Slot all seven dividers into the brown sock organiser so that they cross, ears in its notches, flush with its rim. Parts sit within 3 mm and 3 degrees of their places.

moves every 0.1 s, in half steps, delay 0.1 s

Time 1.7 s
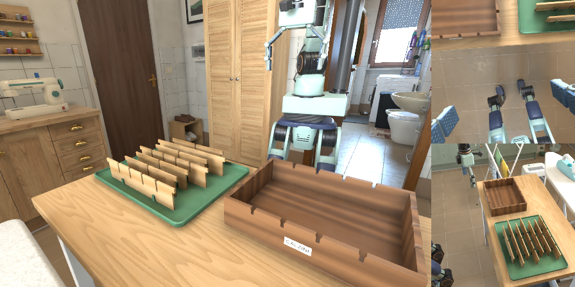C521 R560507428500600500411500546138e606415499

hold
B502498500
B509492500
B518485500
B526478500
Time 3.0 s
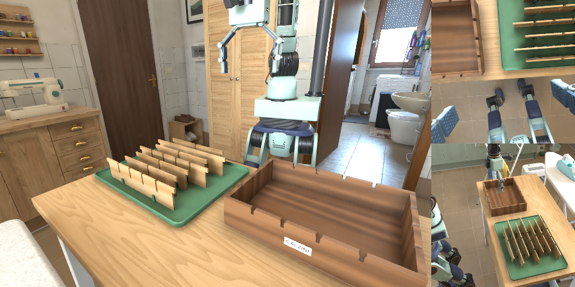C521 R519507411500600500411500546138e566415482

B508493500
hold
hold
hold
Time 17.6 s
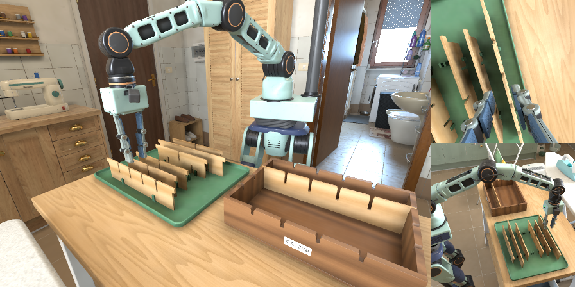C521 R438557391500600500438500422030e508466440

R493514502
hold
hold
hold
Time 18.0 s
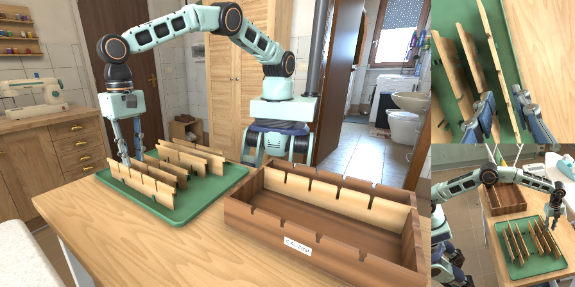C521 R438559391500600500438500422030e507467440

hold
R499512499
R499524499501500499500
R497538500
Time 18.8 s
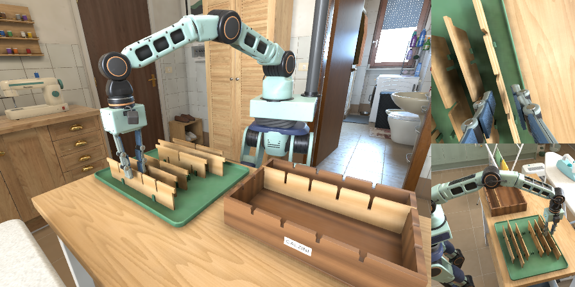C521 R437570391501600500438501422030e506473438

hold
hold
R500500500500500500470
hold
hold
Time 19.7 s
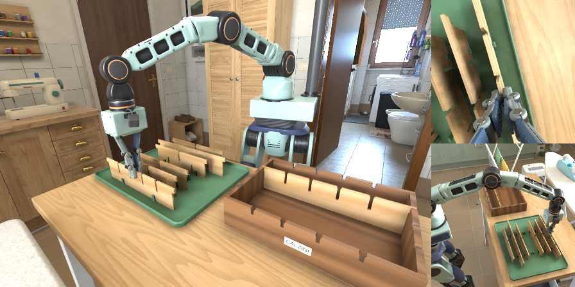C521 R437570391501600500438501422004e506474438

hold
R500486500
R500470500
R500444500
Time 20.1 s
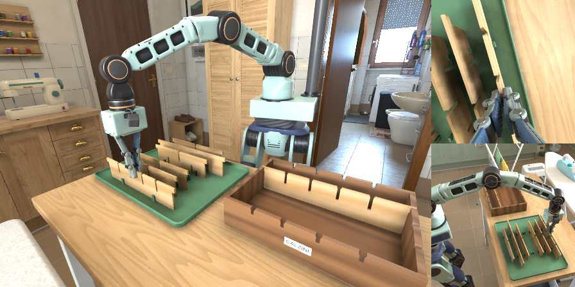C521 R437568391501600500438501422004e506472439

R501422499
R515408492
R535408483
R560428471
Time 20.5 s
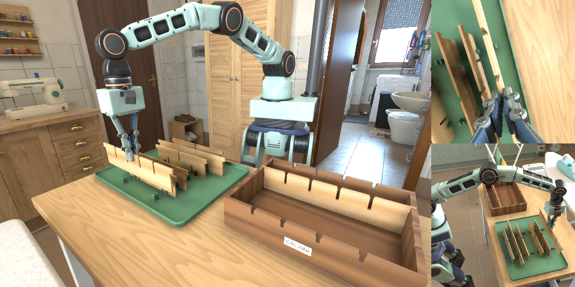C521 R439551390500600500438500422004e510463440

R579450462
R592468457
R596480455
R599490452e560468482
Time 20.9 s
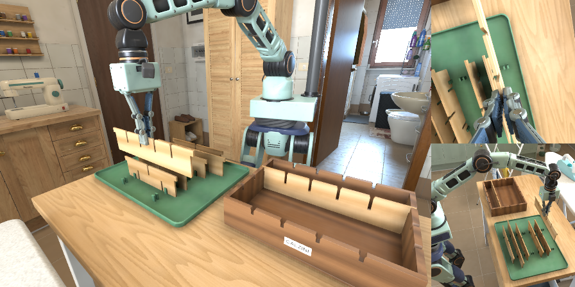C521 R457541382500600500438500422004e523451438

R596496453
R596498453
R596498455
R597500454
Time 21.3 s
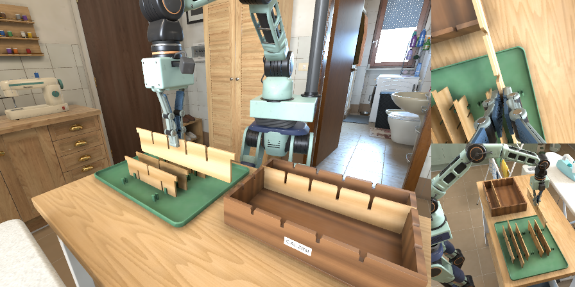C521 R478540372500600500438500422004e535446435

R599500452
R599500452
R599498452
R597500454
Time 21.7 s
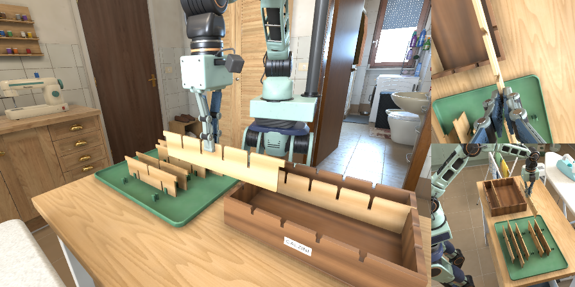C521 R500540362500600500438500422004e545444432

R596500453e547504481
R596502453
R595502454
R588506458
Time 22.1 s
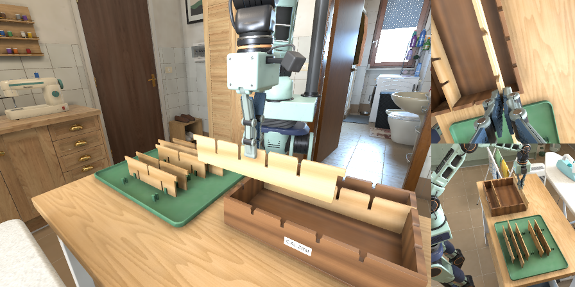C521 R521541351500600500438500422004e555446428

R581508463
R571512468
R558516472
R543518477
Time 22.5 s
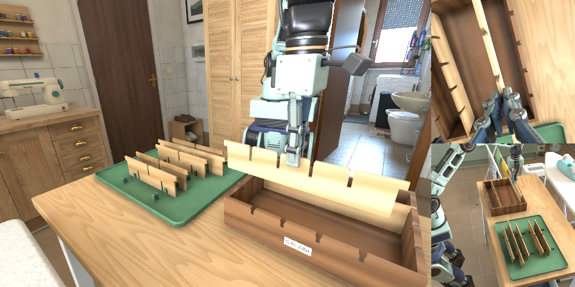C521 R538543344500600501438500422004e561449424

R529520486
R515516492
R507512498
R501506499
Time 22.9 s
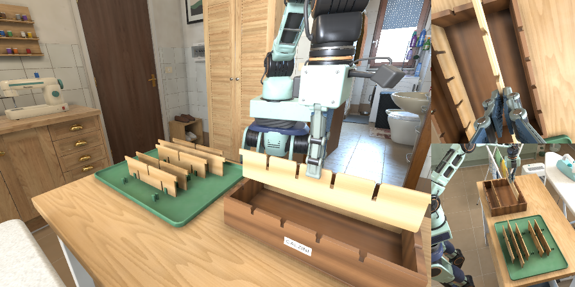C521 R544547341500600500438500422004e563452423

R500502500
hold
hold
R500506500
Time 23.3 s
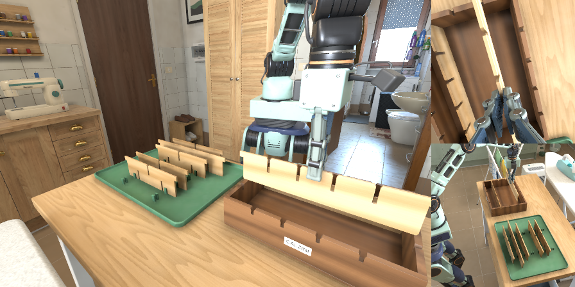C521 R544547341500600500438500422004e563452422

R500512500
R500520500499500501500
R500522500
R499526501
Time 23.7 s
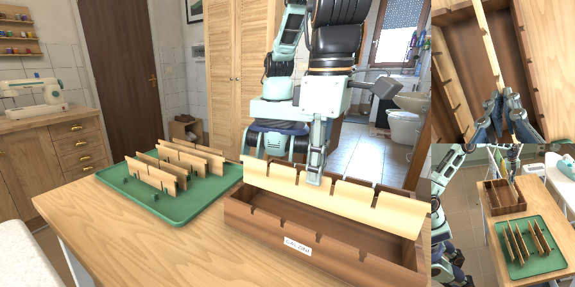C521 R544551341500600500438499422004e563453422

R500528500
R500530500
R500532500
R500534500
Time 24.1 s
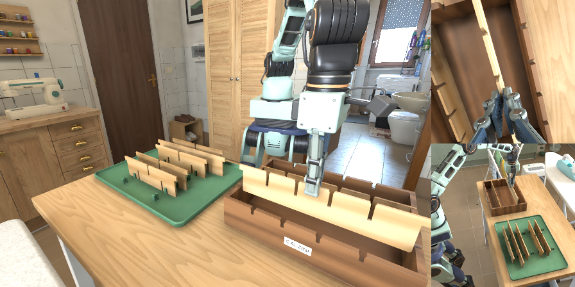C521 R544558341500600500438500422004e563455420

R500532500
R500532500
R500532500e507516490
R500528500
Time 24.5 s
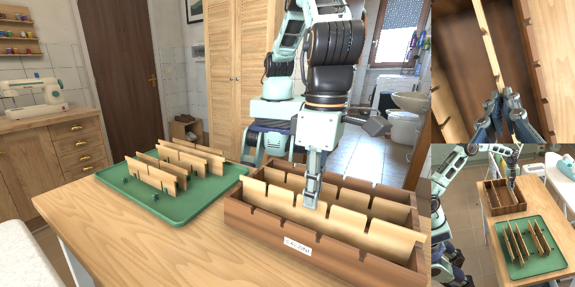C521 R544565341500600500438500422004e563458418

R501524501
R500520500
R500514500
R500506500
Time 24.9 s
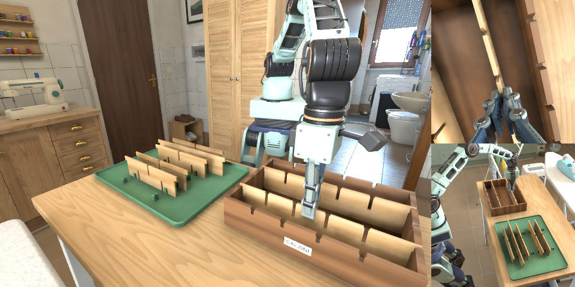C521 R544570341500600500438499422004e563460417

hold
hold
R500502500500500500524
hold
hold
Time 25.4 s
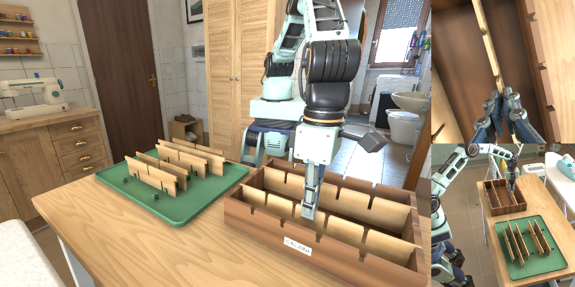C521 R544570341500600499438499422007e563460417

hold
R500500500
hold
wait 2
R500486500
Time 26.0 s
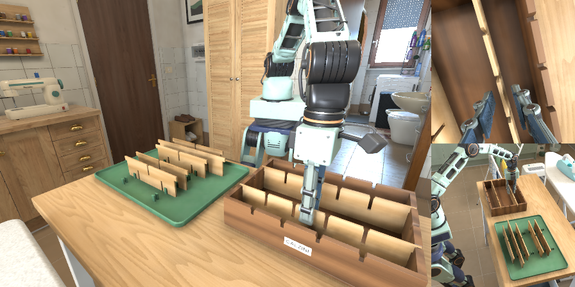C521 R544570341500600499438499422030e563460417

R499470501
R495448509
R487434520
R471434546
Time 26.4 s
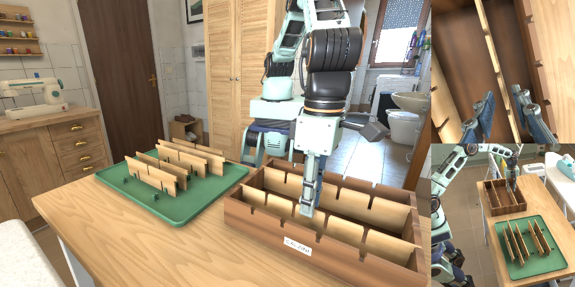C521 R543562342500600499438499422030e563454421

R455452572
R445468586
R442480588
R441490590503500500500
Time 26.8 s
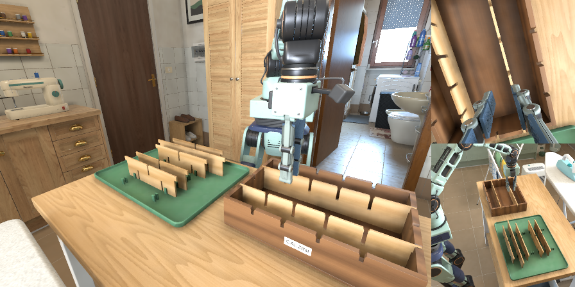C521 R533552358500600499438499422030e559440433

R445496588
R444500590e485466543
R443500591e486470542
R444500590
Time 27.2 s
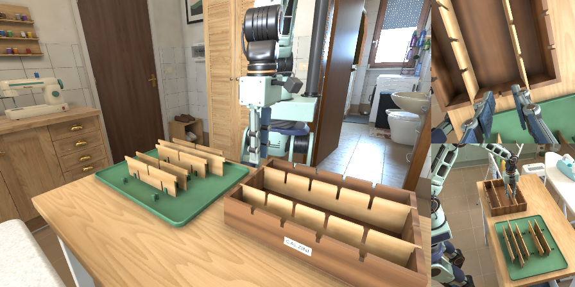C521 R520551378500600499438499422030e554432443

R441498590
R444498590
R444500590
R443500591
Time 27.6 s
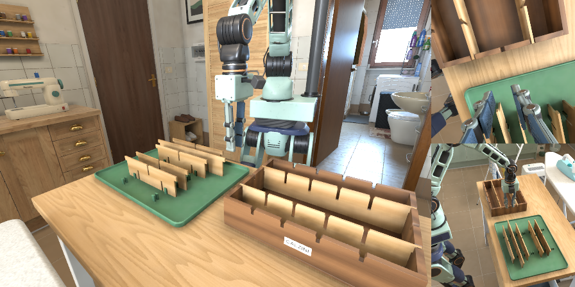C521 R508551398500600499438500422030e549426453

R441500590
R443502591
R445504588
R448506583
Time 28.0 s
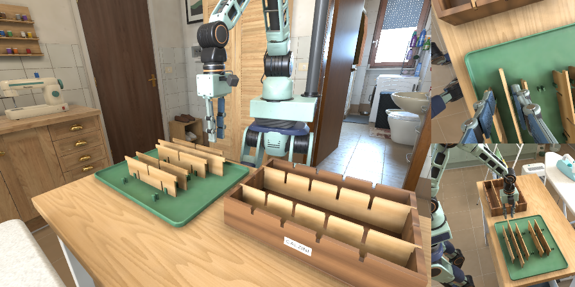C521 R495552417500600499438500422030e545424461

R451508577
R460512564e483502509
R467516554
R475520542
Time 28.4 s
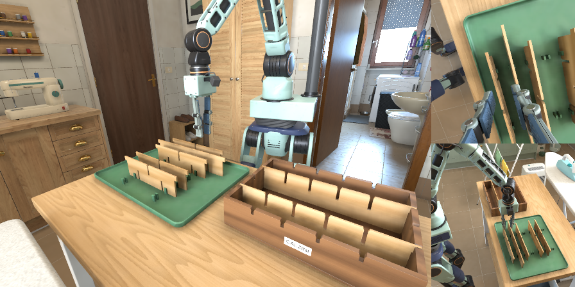C521 R485554433500600499438500422030e540424465

R481520529
R489518515
R496514507
hold
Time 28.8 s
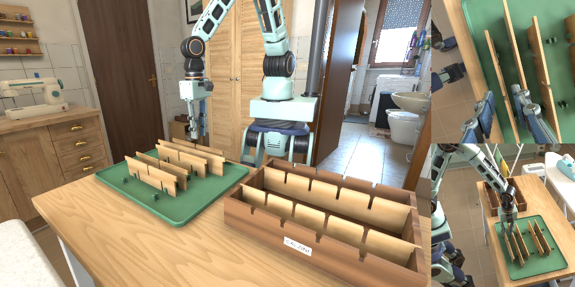C521 R482558438500600500438500422030e537425464

hold
hold
R501512499
R501526499
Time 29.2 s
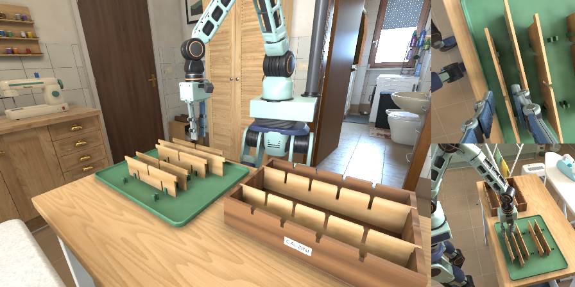C521 R482559438500600500438500422030e536426464

R501540499501500499500
R501546499
R501542499
R500530500
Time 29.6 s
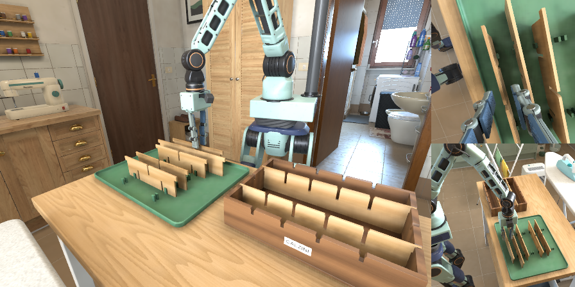C521 R482568438501600501438501422030e531430460

R501516501
hold
hold
R500498500500500500470
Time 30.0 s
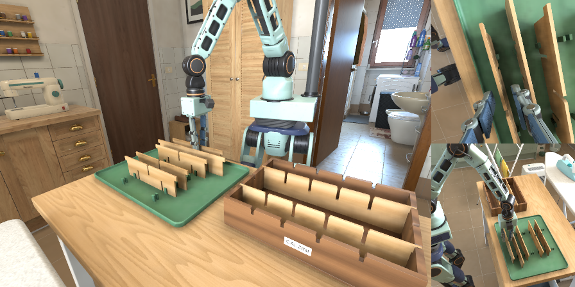C521 R482570438501600500438501422030e530431459

hold
hold
hold
hold
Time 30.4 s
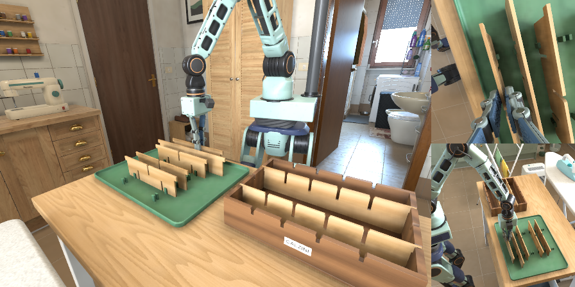C521 R482570438501600500438501422004e530431459

hold
hold
hold
R500486500
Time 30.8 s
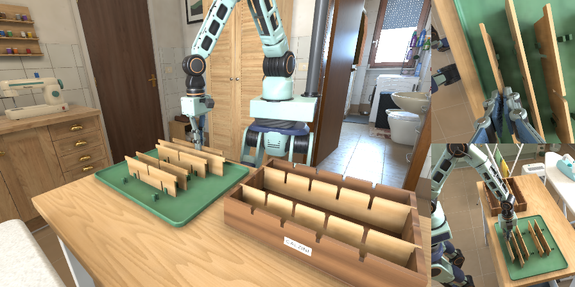C521 R482570438501600500438501422004e530431459

R500468500
R500442500
R503420497
R513406483500506500500
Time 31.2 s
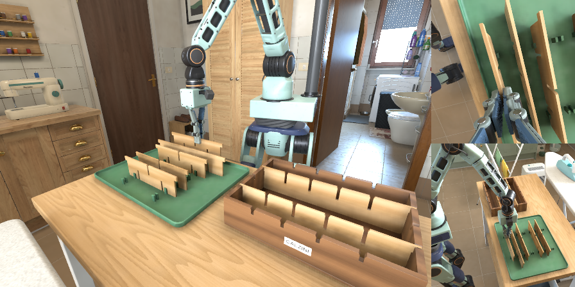C521 R482558438500600500438500422004e537425464

R527408465500516500500
R545430443501524499500
R560452427501530499500
R566472417500534500500
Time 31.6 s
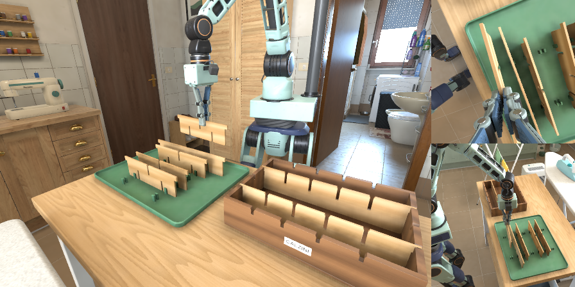C521 R491543427500600501426501433004e548420468

R570484412500536500500
R570494415499536499500e530506468
R570498412499538499500e528508464
R572498414499538499500
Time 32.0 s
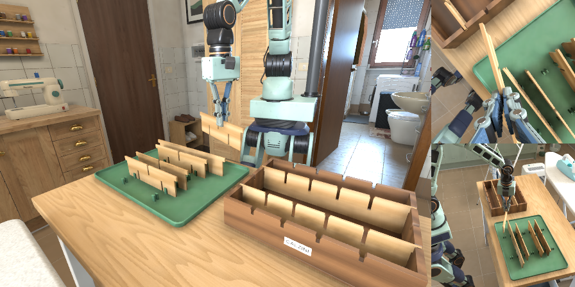C521 R507540408500600501410500457004e555421462

R570500415499536499500
R569500414499536499500
R569500414500536500500
R570500415500536500500
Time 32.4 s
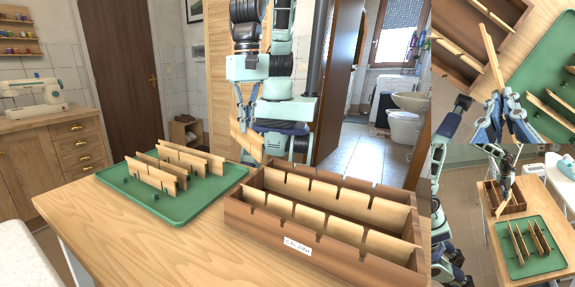C521 R522540389500600501401500483004e560425453

R572500414497538500500
R570500412497538500500
R569500414499536499500
R570502415499536499500
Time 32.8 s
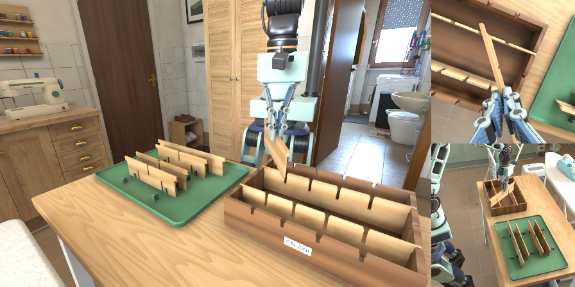C521 R538540370500600501401500512004e567431443

R569502417499536499500e538542450
R570500415499536499500
R570502415497536500500
R565506418497536500500
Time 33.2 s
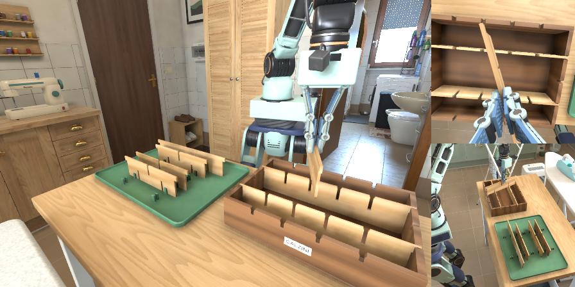C521 R553540352500600501408500538004e575441431

R560510427499532499500
R551514436499526499500
R543516447499522499500
R531518461499518499500
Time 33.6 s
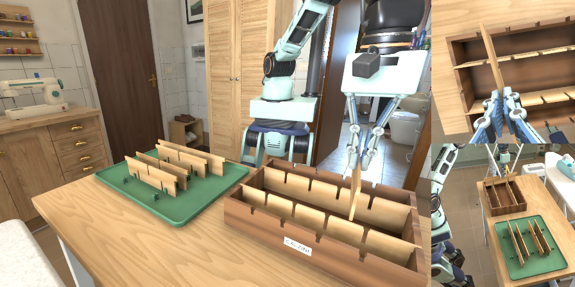C521 R565543338500600501418500557004e579454422

R522520471500512500500
R512518484499506501500
R505514494
R501506499499502499500
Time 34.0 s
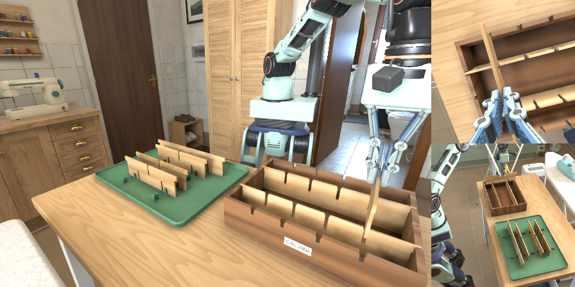C521 R568547334499600500421499562004e580459419

hold
hold
hold
R500504500
R501512501
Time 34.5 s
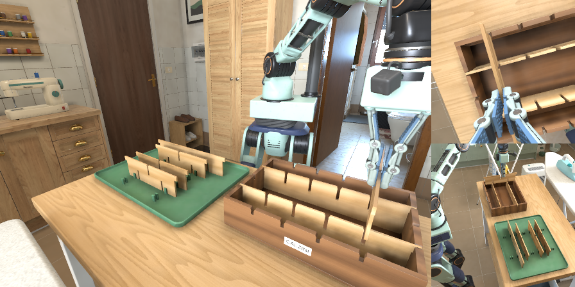C521 R569547333500600500422500562004e580459418

R501520501
R501524501
R500526500
R500526500
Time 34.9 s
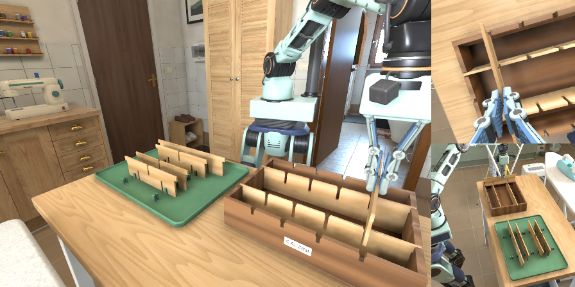C521 R569552334500600500422500562004e580461418

R500530500
R500534500
R500534500
R500532500
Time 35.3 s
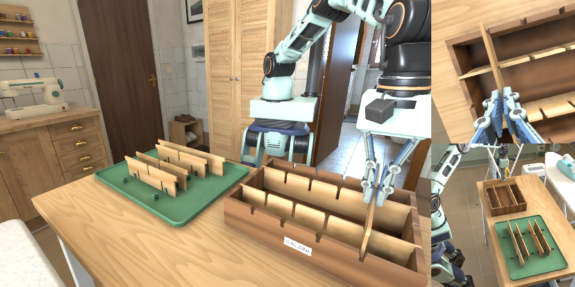C521 R569559333500600500422500562004e581463416

R500532500
R500532500
R500528500
R500526500
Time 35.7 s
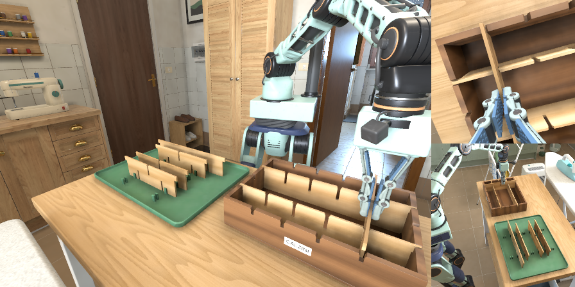C521 R569566333500600500422500562004e581466415

R501520501
R500514500
R500506500
hold
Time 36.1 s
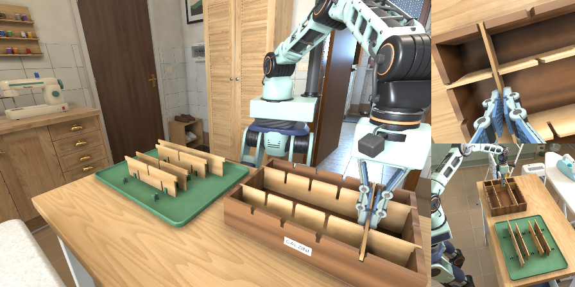C521 R569570333500600500422500562004e581468414

hold
R500502500500500500524
hold
hold
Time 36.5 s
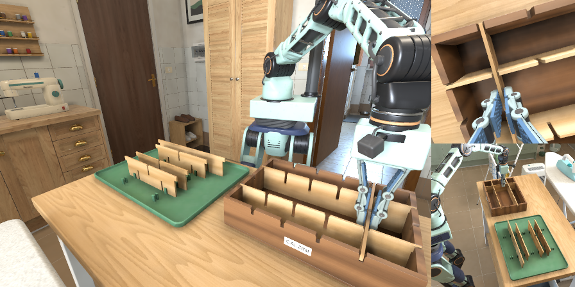C521 R569570333500600500422500562018e581468414

hold
hold
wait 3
R500486500
R499470501500498500500
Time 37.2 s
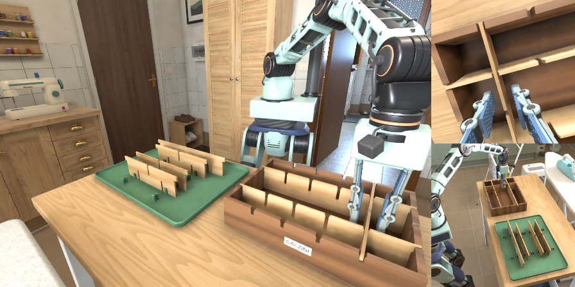C521 R569570334500600500422500562030e581467415

R489446509500494500500
R477432519500490500500e498454523
R453436541500480500500
R433454561501470501500
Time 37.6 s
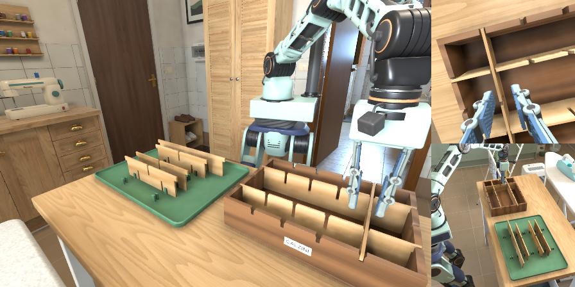C521 R565557336500600499418500557030e579457420

R419472570501464501500
R419484572500462500500
R418492574501462501500
R415496574501464501500
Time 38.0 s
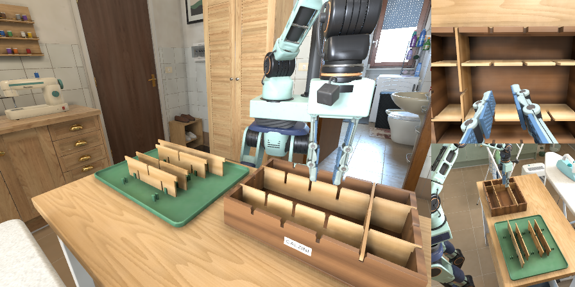C521 R548552352500600499406500533030e571443429

R415500574503464500500
R418500574503462500500
R419500572501462501500
R418500574500464500500
